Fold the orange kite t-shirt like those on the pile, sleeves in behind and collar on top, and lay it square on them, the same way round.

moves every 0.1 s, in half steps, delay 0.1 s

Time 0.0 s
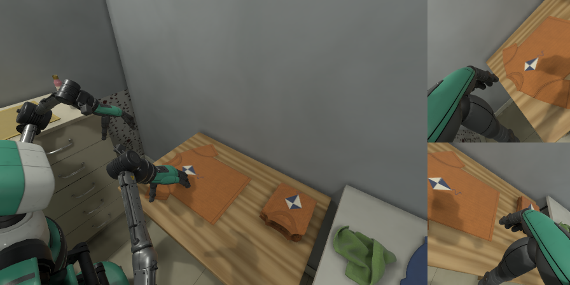C539 R465641356500600500578500562096t515488623i521606624m504606625r487607622l472604602e469623265 L408624417499600500422500437096t515512623i521394624m504394625r487393622l472396602e320615432

hold
B502498502
B507493507
B515487513
B523481520
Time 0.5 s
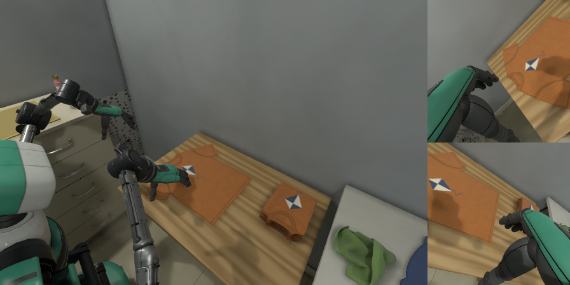C539 R466640357501600500577500563096t515488623i521606624m504606625r487607622l472604602e471623266 L409624417500600500423500436096t515512623i521394624m504394625r487393622l472396602e320615431

B529476525
B533472529
B535470532
B536469533
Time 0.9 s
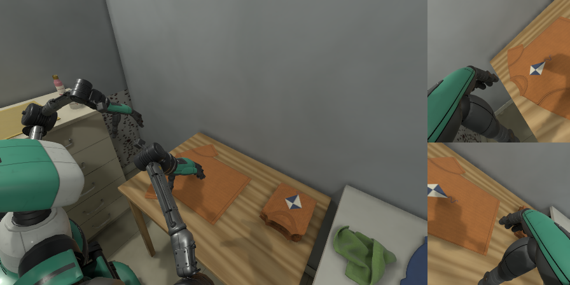C539 R479641366500600500572500569096t515488623i521606624m504606625r487607622l472604602e489623274 L417624422499600500428500431096t515512623i521394624m504394625r487393622l472396602e327615429

B535469532
L500500500 B533472529
B529476526
B523480521
